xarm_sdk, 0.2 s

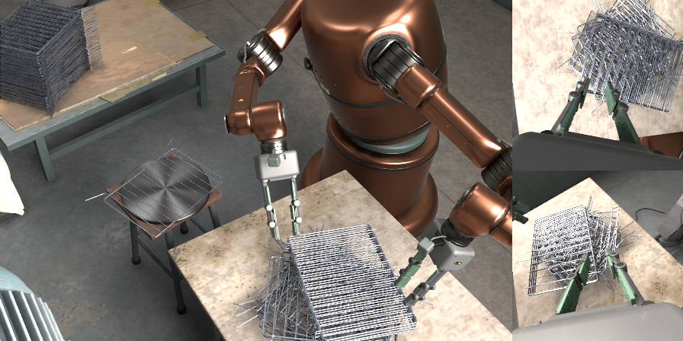R 517 529 684, 0 69 -72, 100 -1 0, 37. L 303 753 686, 34 0 -94, 0 -100 0, 37. Camera 841 1375 1785, -20 -68 -71, -97 25 3
right.set_servo_cartesian([517.1, 528.8, 683.9, -179.9, -44.0, 89.6])
right.set_gripper_position(230)
left.set_servo_cartesian([303.1, 752.6, 686.0, -179.9, -20.2, -0.3])
left.set_gripper_position(226)

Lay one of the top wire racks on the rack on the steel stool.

right.set_servo_cartesian([510.4, 528.3, 670.1, -180.0, -41.4, 89.6])
right.set_gripper_position(95)
left.set_servo_cartesian([300.4, 746.2, 673.2, -179.4, -21.6, -1.0])
